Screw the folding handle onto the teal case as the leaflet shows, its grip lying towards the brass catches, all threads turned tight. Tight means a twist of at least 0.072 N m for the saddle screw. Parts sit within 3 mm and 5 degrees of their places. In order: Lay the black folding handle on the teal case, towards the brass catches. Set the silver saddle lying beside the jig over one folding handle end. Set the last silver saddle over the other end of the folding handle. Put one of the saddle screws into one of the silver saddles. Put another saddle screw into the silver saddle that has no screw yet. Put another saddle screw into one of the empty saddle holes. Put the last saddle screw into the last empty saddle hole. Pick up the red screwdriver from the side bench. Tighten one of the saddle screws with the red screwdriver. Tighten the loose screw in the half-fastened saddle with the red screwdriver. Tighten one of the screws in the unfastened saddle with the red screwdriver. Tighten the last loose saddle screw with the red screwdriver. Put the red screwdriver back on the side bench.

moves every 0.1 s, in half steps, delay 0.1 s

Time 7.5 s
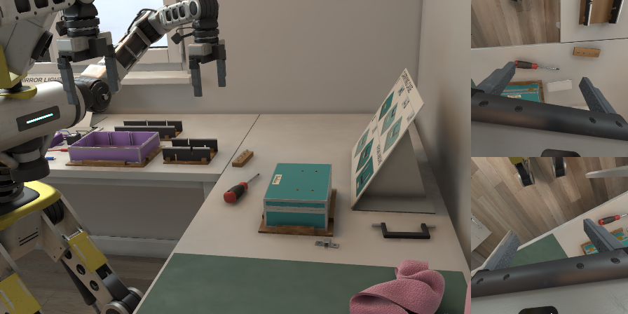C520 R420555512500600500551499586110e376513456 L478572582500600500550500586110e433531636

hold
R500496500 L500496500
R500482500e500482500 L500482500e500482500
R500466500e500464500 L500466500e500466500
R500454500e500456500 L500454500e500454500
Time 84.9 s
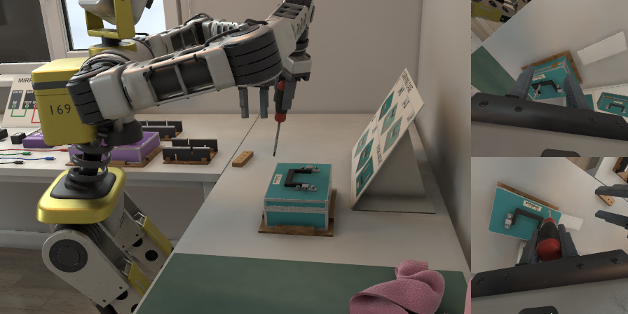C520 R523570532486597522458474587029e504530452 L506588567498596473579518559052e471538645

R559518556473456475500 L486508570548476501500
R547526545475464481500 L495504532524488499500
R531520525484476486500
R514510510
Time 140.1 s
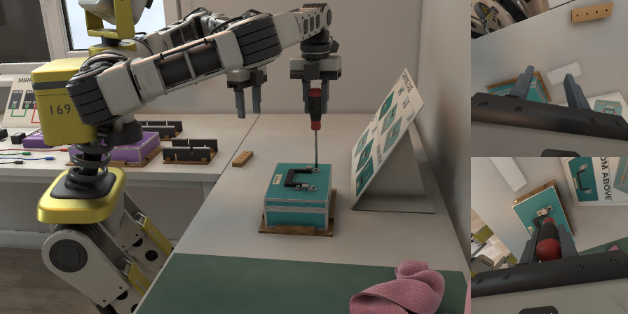C520 R543579537500600501586500449029e506527475 L503589579500600500569500572052e472533644

R500504500500620500500
R500504500500620500500
R500504500500620500500
R500504500500618500500
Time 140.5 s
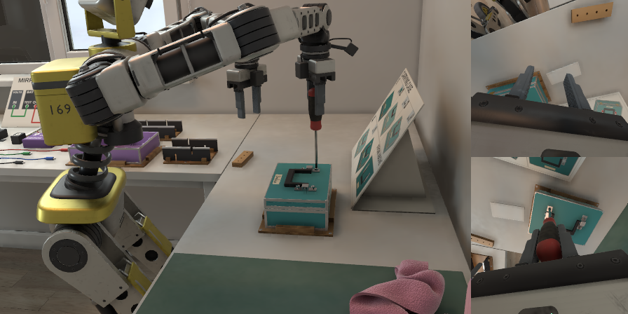C520 R543579537500600501515501401029e505524475 L503589579500600500569500572052e472533644

R500504500500618498500
R500504500500618498500
R500504500500620500500
R500504500500620500500
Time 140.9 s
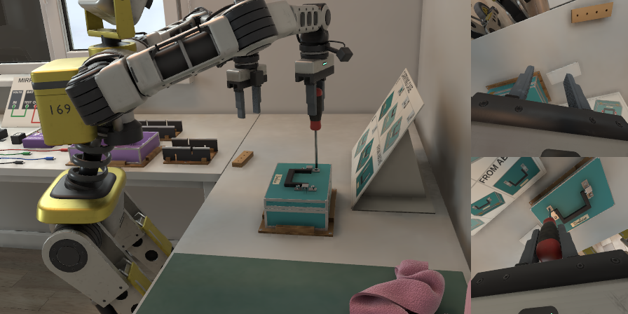C520 R543579537501600500434501425029e504521476 L503589579500600500569500572052e472533644

R500504500500618500500e490478510
R500504500500610500500
R500504500500570500500
R500504500500526500500
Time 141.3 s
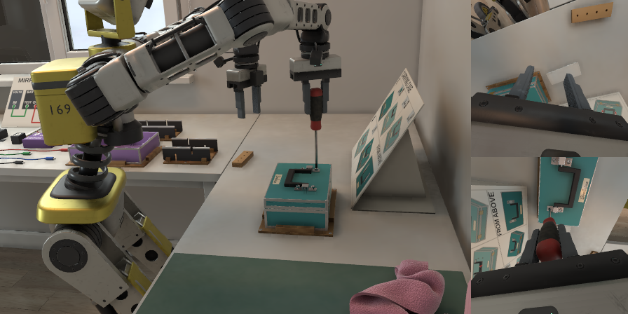C520 R543579537501600500400501497029e502517478 L503589579500600500569500572052e472533644

hold
hold
R500496500500452500500
R500490500500402500500
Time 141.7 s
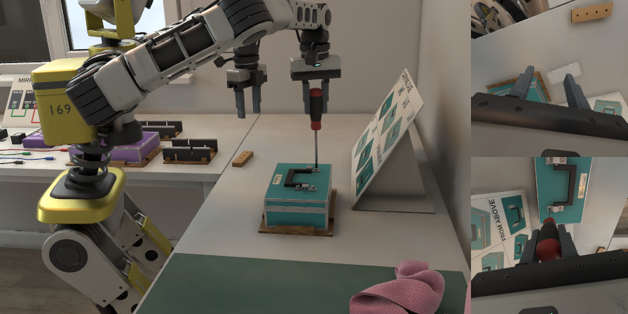C520 R543579537501600500400501498029e502516478 L503589579500600500569500572052e472533644

R500488500500384500500
R502494500500384500500
R502500500500382500500
R500500500500382500500
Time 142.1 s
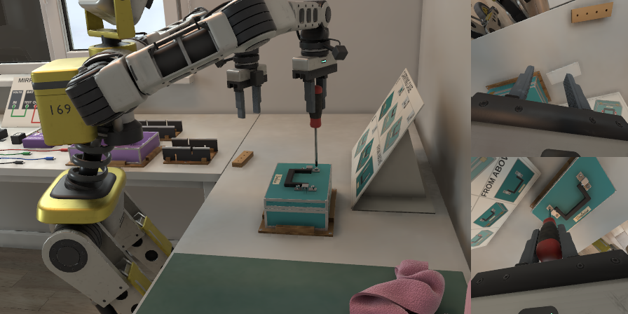C520 R543577537501600500436501423029e503519477 L504589579500600500569500572052e472533644

R500500500500382500500
R500500502500382498500
R500500502500382500500
R500498500500382500500
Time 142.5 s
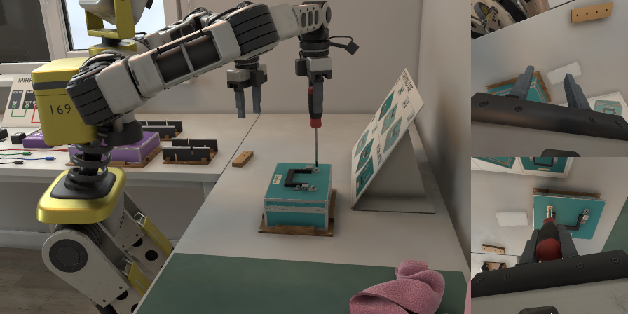C520 R543578537501600501519501402029e504523476 L504589579500600500569500572052e472533644

R500500500500382500500
R500500500500382500500
R500500500500382500500
R500500500500382500500
